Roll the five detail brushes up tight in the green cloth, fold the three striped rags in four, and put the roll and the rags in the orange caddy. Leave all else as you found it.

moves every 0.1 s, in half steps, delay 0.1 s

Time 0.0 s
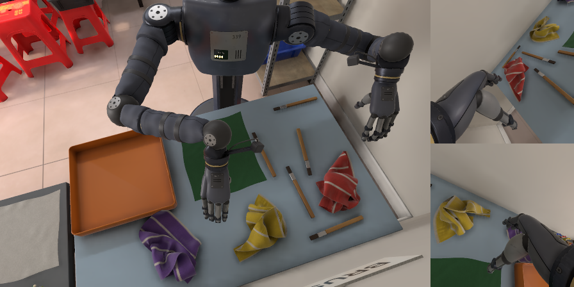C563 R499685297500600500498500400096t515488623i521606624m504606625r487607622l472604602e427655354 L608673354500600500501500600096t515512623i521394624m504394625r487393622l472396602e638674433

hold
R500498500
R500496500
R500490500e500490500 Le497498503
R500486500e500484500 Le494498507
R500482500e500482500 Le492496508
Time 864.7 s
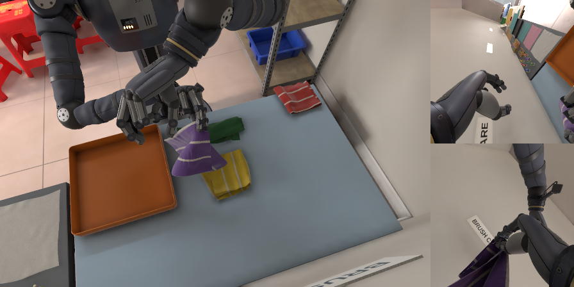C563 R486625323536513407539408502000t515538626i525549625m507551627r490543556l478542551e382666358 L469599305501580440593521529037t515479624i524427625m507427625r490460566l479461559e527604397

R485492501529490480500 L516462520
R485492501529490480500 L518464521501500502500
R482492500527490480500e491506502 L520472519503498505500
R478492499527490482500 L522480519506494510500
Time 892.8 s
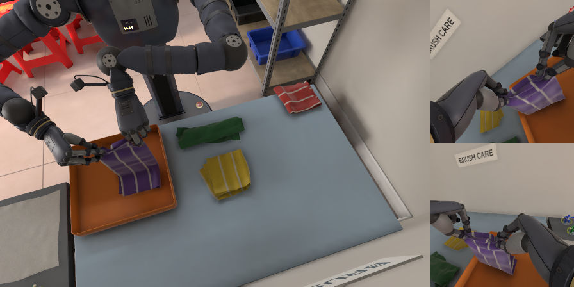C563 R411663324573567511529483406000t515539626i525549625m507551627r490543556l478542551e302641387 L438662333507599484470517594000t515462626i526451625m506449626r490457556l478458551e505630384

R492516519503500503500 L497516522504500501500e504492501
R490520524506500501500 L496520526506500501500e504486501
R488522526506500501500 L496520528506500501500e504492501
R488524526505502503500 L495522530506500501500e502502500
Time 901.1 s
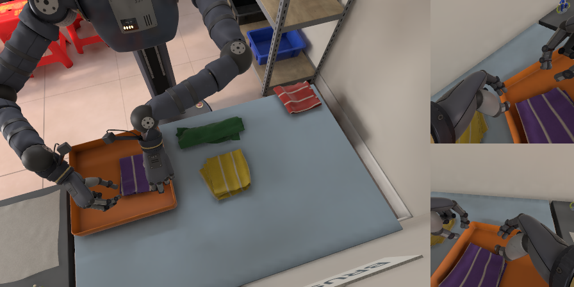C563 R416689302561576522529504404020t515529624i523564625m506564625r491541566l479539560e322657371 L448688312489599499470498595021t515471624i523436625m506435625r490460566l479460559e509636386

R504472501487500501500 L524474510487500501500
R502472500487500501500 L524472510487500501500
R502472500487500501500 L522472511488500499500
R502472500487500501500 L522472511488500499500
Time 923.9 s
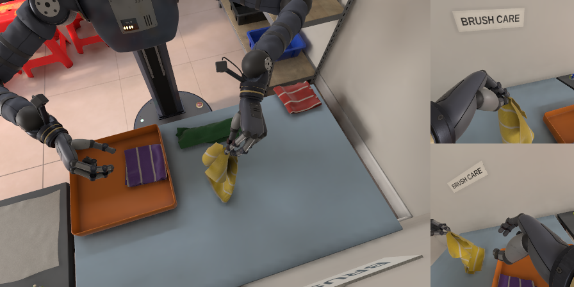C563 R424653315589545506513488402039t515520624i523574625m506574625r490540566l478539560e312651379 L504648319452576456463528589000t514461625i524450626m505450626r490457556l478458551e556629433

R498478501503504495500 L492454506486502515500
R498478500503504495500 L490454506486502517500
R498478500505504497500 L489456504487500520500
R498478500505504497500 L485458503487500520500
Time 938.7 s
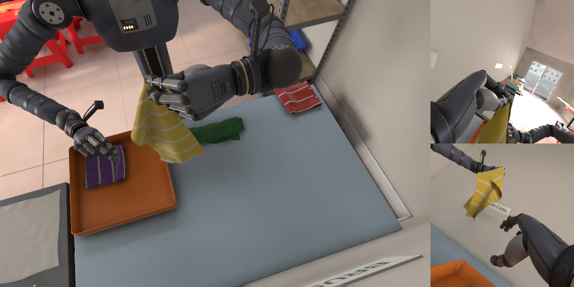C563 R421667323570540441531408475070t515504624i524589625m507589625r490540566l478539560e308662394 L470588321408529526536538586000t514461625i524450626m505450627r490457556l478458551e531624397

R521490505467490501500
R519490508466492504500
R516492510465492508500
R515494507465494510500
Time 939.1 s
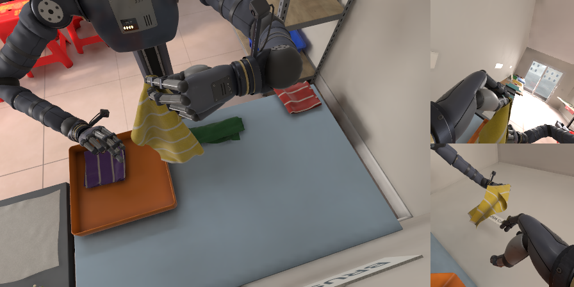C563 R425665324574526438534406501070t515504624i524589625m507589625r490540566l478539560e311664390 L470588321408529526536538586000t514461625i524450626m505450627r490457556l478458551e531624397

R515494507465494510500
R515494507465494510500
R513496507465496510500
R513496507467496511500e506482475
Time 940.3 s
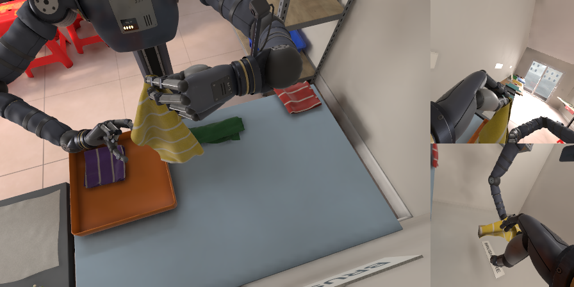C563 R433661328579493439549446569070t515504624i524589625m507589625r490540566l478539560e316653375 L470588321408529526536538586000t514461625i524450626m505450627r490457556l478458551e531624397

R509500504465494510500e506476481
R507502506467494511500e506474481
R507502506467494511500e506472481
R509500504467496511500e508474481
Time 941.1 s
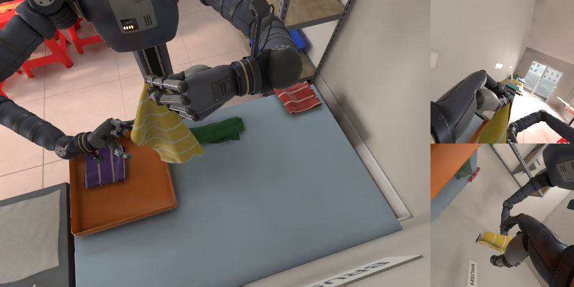C563 R437661330585479452548493588070t515504624i524589625m507589625r490540566l478539560e319642367 L470588321408529526536538586000t514461625i524450626m505450627r490457556l478458551e531624397

R503500503489498504500
Re501484494
hold
hold
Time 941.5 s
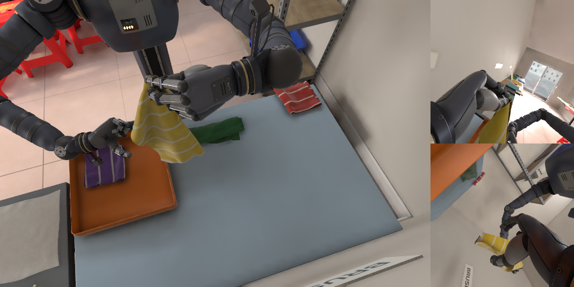C563 R438661331586477455547500589070t515504624i524589625m507589625r490540566l478539560e320639365 L470588321408529526536538586000t514461625i524450626m505450627r490457556l478458551e531624397

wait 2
R504500499t500497500i500503500m500503500
R509500498e508494492
R513500497i500503500m500503500e513490487
R520500494e518496486
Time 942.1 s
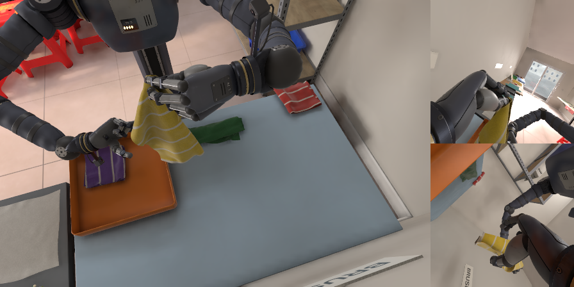C563 R439661331586477455546500589074t515502624i524591625m507591625r490540566l478539560e321638364 L470588321408529526536538586000t514461625i524450626m505450627r490457556l478458551e531624397

R527502492e525496481
R528504492e528490478
R531502491e528486478
R531502491e532492479
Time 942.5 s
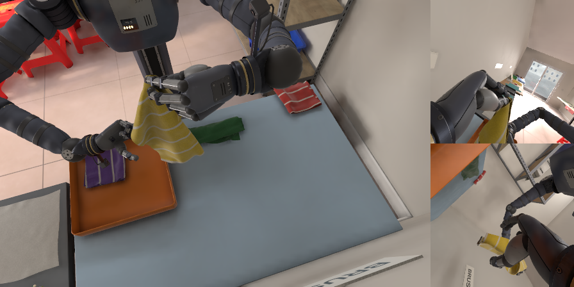C563 R444662329586477455546500589076t515502624i524592625m507592625r490540566l478539560e326636360 L470588321408529526536538586000t514461625i524450626m505450627r490457556l478458551e531624397

R529500490e529494482
R527498488e526500485
R527496488
R527494488500500502500
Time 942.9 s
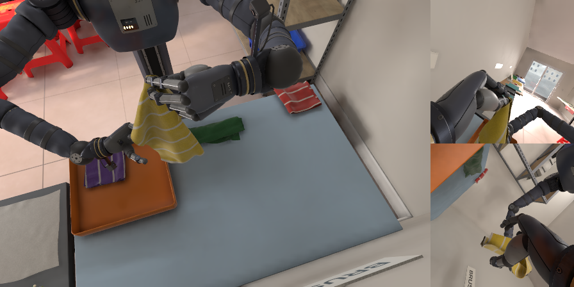C563 R450662327586477455546500589076t515502624i524592625m507592625r490540566l478539560e332635356 L470588321408529526536538586000t514461625i524450626m505450627r490457556l478458551e531624397

R527492488
R525492487
R523494489
R519496490
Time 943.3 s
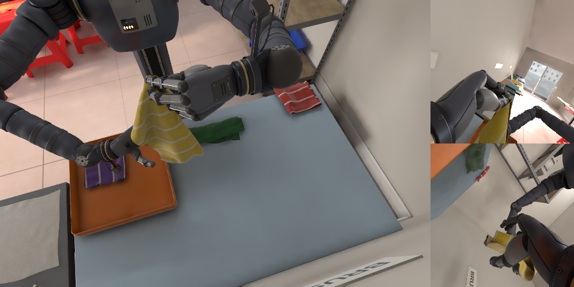C563 R456660324587478455546501589076t515502624i524592625m507592625r490540566l478539560e337635353 L470588321408529526536538586000t514461625i524450626m505450627r490457556l478458551e531624397

R512496494
R505498497
hold
hold
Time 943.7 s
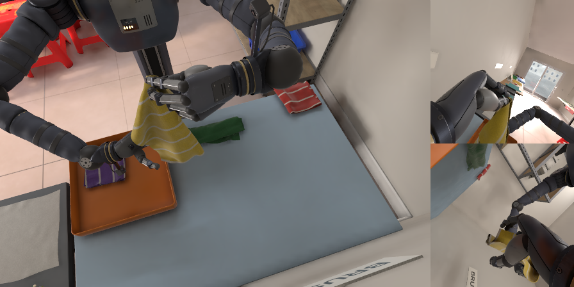C563 R459660322586478455546501589076t515502624i524592625m507592625r490540566l478539560e340635352 L470588321408529526536538586000t514461625i524450626m505450627r490457556l478458551e531624397

Rt500506500i500495500m500496500
Rt500513500i500488500m500488500
Rt500513500i500488500m500488500
Rt500512500i500488500m500488500
Rt500510500i500488500m500488500
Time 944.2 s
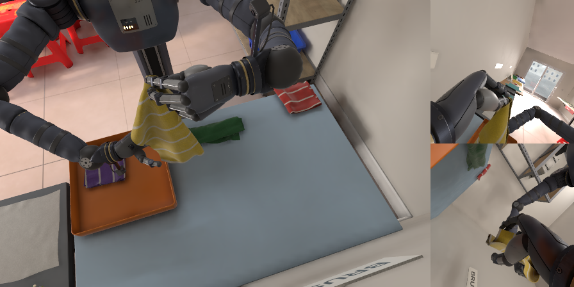C563 R459660322586478455546501589056t515512624i524582625m507583626r490540566l478539560e340635352 L470588321408529526536538586000t514461625i524450626m505450627r490457556l478458551e531624397

Rt500509500i500488500m500488500
Rt500509500i500488500m500487500
Rt500509500i500490500m500492500
Rt500509500i500495500m500494500
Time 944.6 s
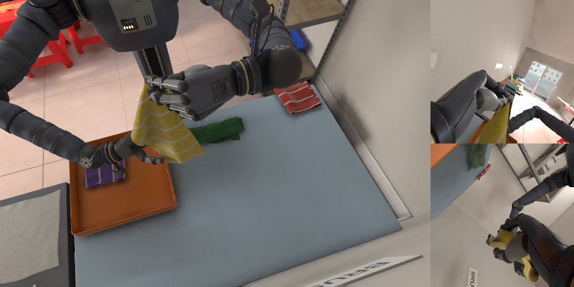C563 R459660322586478455546501589030t515523624i524568625m507568626r490540566l478539560e340635352 L470588321408529526536538586000t514461625i524450626m505450627r490457556l478458551e531624397

Rt500500499m500498500
Rt501505499i500496499m500494499r500500498l500500499
Rt500499500i500499500m500499500r500500499l501500500
Rt500506499i500497499m500497498l501500499
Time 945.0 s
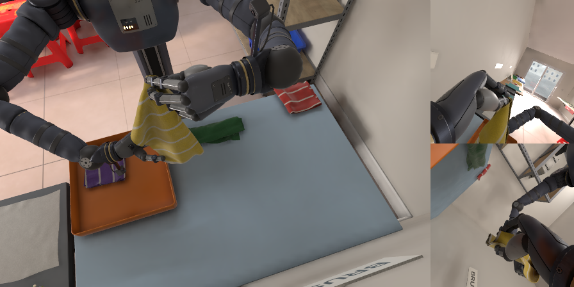C563 R459660322586478455546501589019t515529624i524562625m507562626r490540566l478539560e340635352 L470588321408529526536538586000t514461625i524450626m505450627r490457556l478458551e531624397

Rt501510498i499496499m499496498r500500497l501500497
Rt501513496i499494498m499494497
Rt501510497r500500497
Ri500496499m500497499r500500497l501500497
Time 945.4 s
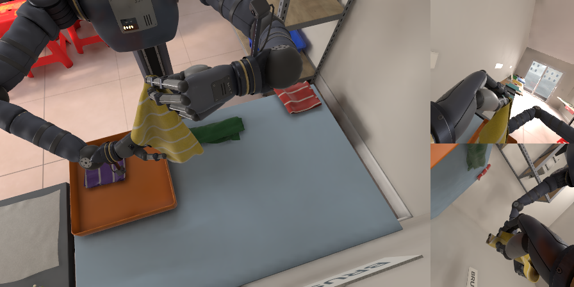C563 R459660322586478455546501589004t516538622i523557624m506557623r490540563l479539557e340635352 L470588321408529526536538586000t514461625i524450626m505450627r490457556l478458551e531624397

Rt500502500i500498500
Rm500499500r500500497
Rt500500501i500499500m500500501r500501497l500500498
Rt500498501
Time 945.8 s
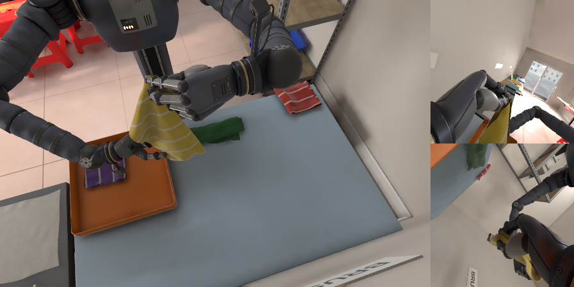C563 R459660322586478455546501589000t516541621i523556624m506555623r490540560l480539554e340635352 L470588321408529526536538586000t514461625i524450626m505450627r490457556l478458551e531624397

Rt499497501i500500501l500501499
Rt499497501i500501501m500500501r499502500
Rt499497501r499501502l500501501
Rr500500503l500500502
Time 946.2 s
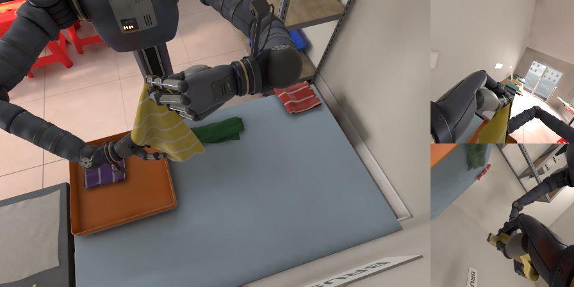C563 R459660322586478455546501589003t515538623i523556625m506556624r490541558l479540553e340635352 L470588321408529526536538586000t514461625i524450626m505450627r490457556l478458551e531624397

Rt500498501r500499503l500500503
Rr500500503
Rl500500502
Rr500500502
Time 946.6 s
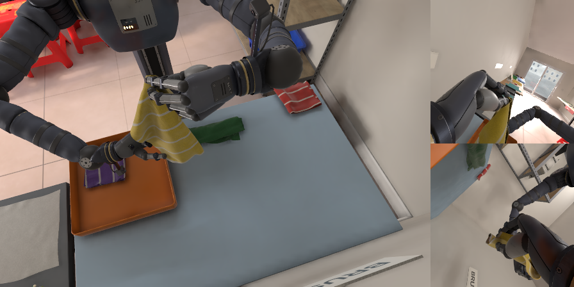C563 R459660322586478455546501589006t515535624i523556625m506556625r490541561l479540556e340635352 L470588321408529526536538586000t514461625i524450626m505450627r490457556l478458551e531624397

Rl501499502
Rr500499502
hold
Rt500499500
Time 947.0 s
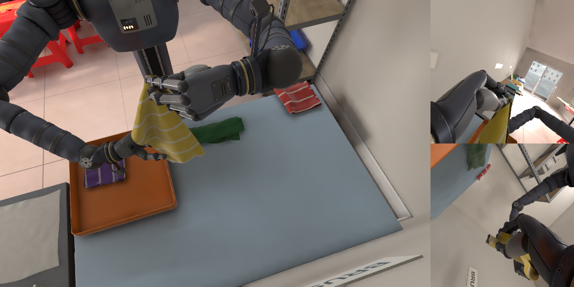C563 R459660322586478455546501589006t515535624i523556625m506556625r490541564l479539558e340635352 L470588321408529526536538586000t514461625i524450626m505450627r490457556l478458551e531624397

hold
hold
hold
hold
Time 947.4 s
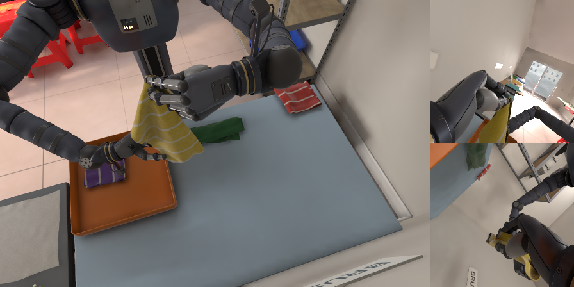C563 R459660322586478455546501589007t515534624i523556625m506556625r490540564l479539558e340635352 L470588321408529526536538586000t514461625i524450626m505450627r490457556l478458551e531624397

hold
Rt500504499i500498500m500498500
Rt501509498i500496499m500496499r500501498l500501499
Rt501513496i499494498m500494498r500500497l500500497
Rt501511496i499495498r500500497
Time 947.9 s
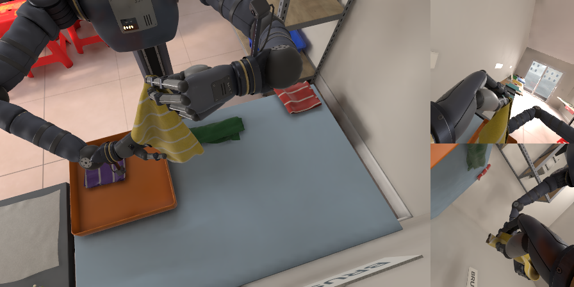C563 R459660322586478455546501589002t515537623i523555625m506554625r490540564l479539558e340635352 L470588321408529526536538586000t514461625i524450626m505450627r490457556l478458551e531624397

Rt501510497i499495498m500495498r500500497l501501498
Rr500500497l501501498
Rl501501498
Ri499494498r500501497l500500498
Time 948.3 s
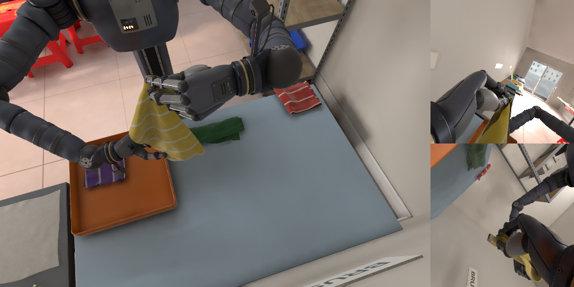C563 R459660322586478455546501589000t515540623i523554624m506553625r490541560l479540555e340635352 L470588321408529526536538586000t514461625i524450626m505450627r490457556l478458551e531624397

Rt501510496l500500498
hold
Rm499494497r499501498l500501499
Rl500501499
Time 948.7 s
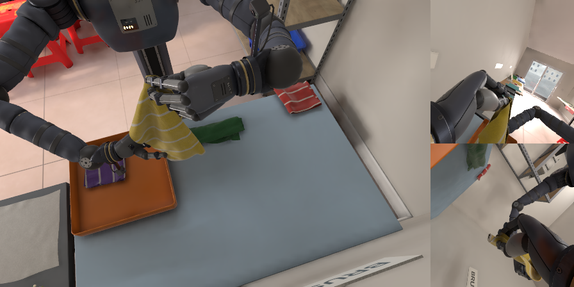C563 R459660322586478455546501589000t515540623i524553625m506554625r490541557l479540552e340635352 L470588321408529526536538586000t514461625i524450626m505450627r490457556l478458551e531624397

hold
Rr500501499l500501499
hold
hold
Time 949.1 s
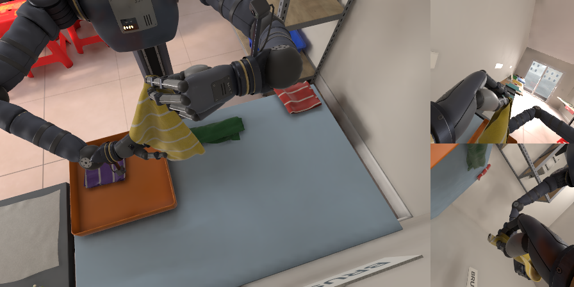C563 R459660322586478455546501589000t515540623i524553625m506553624r490542556l478541551e340635352 L470588321408529526536538586000t514461625i524450626m505450627r490457556l478458551e531624397

hold
hold
hold
hold
hold
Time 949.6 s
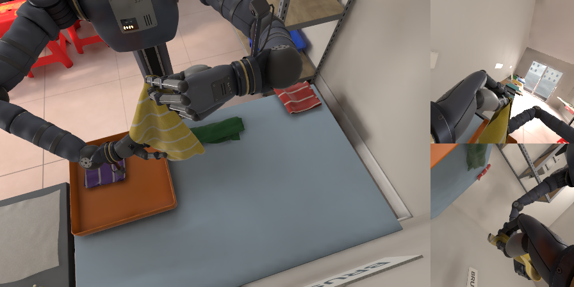C563 R459660322586478455546501589000t515540623i524553625m506553624r490543556l478542551e340635352 L470588321408529526536538586000t514461625i524450626m505450627r490457556l478458551e531624397

hold
hold
hold
hold
hold
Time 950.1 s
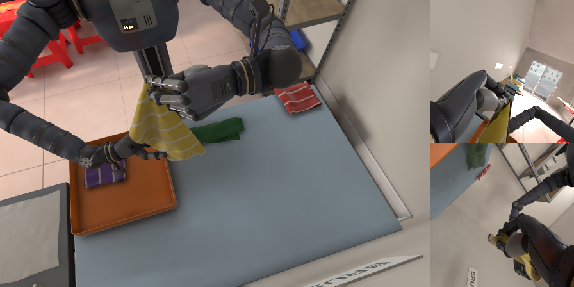C563 R459660322586478455546501589000t515540623i524553625m506553624r490543556l478542551e340635352 L470588321408529526536538586000t514461625i524450626m505450627r490457556l478458551e531624397

hold
hold
R498496501502500499500 L500500500
R496492501507502497500 L500500498500496500500
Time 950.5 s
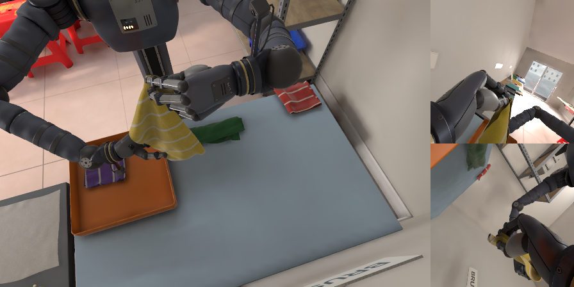C563 R459660322586478455546500589000t515540623i524553625m506553624r490543556l478542551e340635352 L470588321408529526536538586000t514461625i524450626m505450627r490457556l478458551e531624397

R494488501513504497500 L501502496500492500500
R491482502518504494500 L503502495499488498500
R487476503524506493500 L506502493499484498500
R483474502528506492500 L506502491500480498500
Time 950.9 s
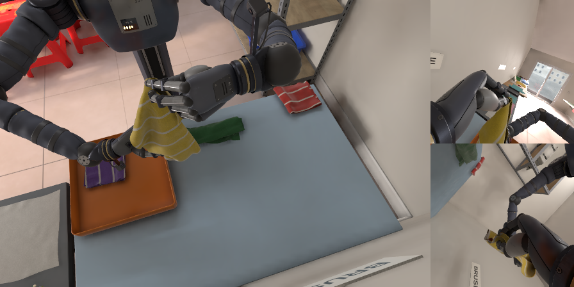C563 R457657322584480450549489587000t515540623i524553625m506553624r490543556l478542551e338635353 L471588320407530519530538588000t514461625i524450626m505450627r490457556l478458551e532625398

R481472502531508491500 L505502489500478498500e524498522
R483470502531508489500 L505502489499476498500e526492522
R483468504533508489500 L505502489499476498500
R483468504533508491500 L505502489499478498500
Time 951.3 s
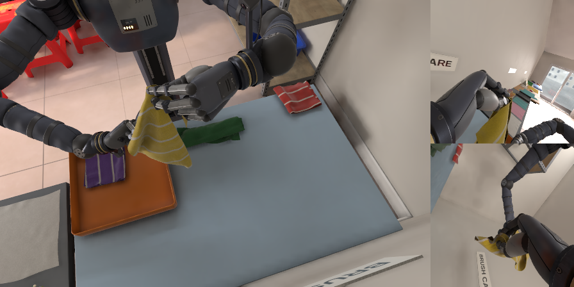C563 R453651322580487442552466578000t515540623i524553625m506553624r490543556l478542551e332636356 L472589316405531503516538591000t514461625i524450626m505450627r490457556l478458551e537624403

R481468502531508491500 L505504489501478496500
R482468500531508489500 L505502489501476496500
R481470502531508489500 L504502491499478498500
R481468502531508489500 L504506491499478498500
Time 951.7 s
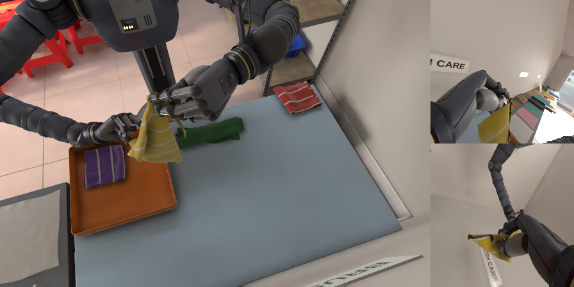C563 R449644322576497435553444564000t515540623i524553625m506553624r490543556l478542551e327637359 L473589313407533487501537593000t514461625i524450626m505450627r490457556l478458551e541622407

R484468500531508489500 L503508488500478498500
R484470500532508487500 L503508488500478498500
R484470500532510487500 L502512490500480498500
R484470498530510486500 L502512492500480500500
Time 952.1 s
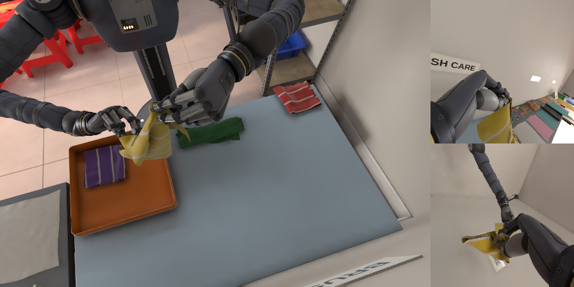C563 R445638322572506431550426545000t515540623i524553625m506553624r490543556l478542551e322638363 L474591310410535472486538592000t514461625i524450626m505450627r490457556l478458551e544618411

R486470499530510486500 L502512492500480500500
R486470499530510486500 L504514491500480500500e506446520
R484470498530510486500 L504514491500482500500
R484472498530510486500 L502514492502482500500
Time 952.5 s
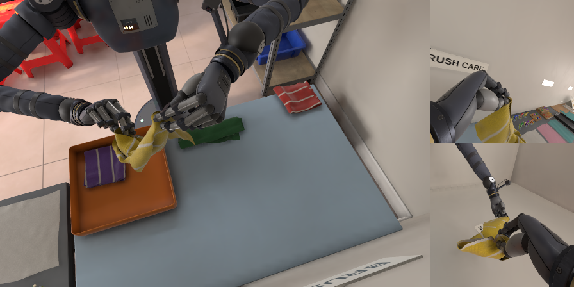C563 R442632322568516428545414523000t515540623i524553625m506553624r490543556l478542551e320639365 L474595308415535459473538588000t514461625i524450626m505450627r490457556l478458551e546610416

R484470498530510486500 L500514492502482500500t502481493e499516494
R486472499530510486500 L502514490500482500500e499548485
R486472497530510486500 L505514489500480500500
R486472499532510487500 L504512491500480500500
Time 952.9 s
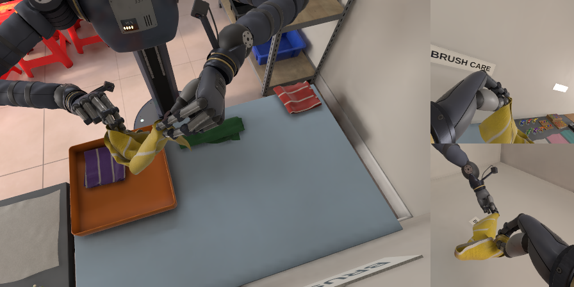C563 R439626322565525428536407500000t515540623i524553625m506553624r490543556l478542551e318636365 L475598305422535449462538584000t514461625i524450626m505450627r490457556l478458551e546611415

R484470498530510486500 L502512492500480500500
R486474499528508486500 L500512492500482500500
R488478497526508485500e501480496 L502510492500484500500t502489496i499502499m501503497r500500502l500501501
R493482496524508487500 L503508495500486500500t501505499i501488501m502488499r500502506l501501503
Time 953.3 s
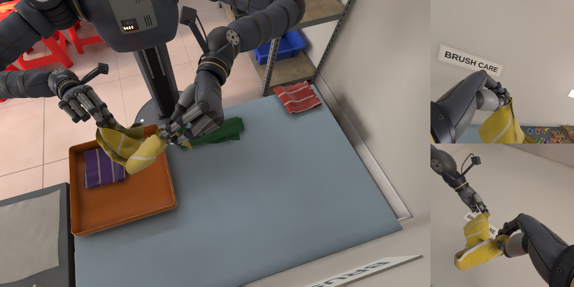C563 R435620321563534430525406477000t515540623i524553625m506553624r490543556l478542551e318632365 L476600303429535438450537578000t514461625i524450626m505450626r490457556l478458551e545618412

R497488497520506486500 L500504498498490500500t501518499i500480501m501481499l501502507
R497492497518504486500 L500504500498492500500t500521499i501477499m500477499r500502508l501501505
R499494498516504485500 L502502500500494500500t500517500i499484499m500485500l500501503
R500494498513504487500 L501500502500496500500t500507500r500500504l500500502
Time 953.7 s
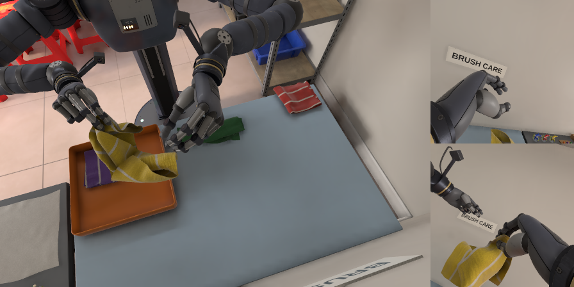C563 R434618321564538433514409462000t515540623i524553625m506553624r490543556l478542551e319630364 L476601302434535433444538574032t515477624i525430626m506429625r490460563l479460557e544621410

R501496496514504485500 L504500507500496500500i499498500
R501496494516504483500 L508502510500496500500l500500502
R504498493519502482500 L515504516500496500500
R506498491521500480500 L518504521
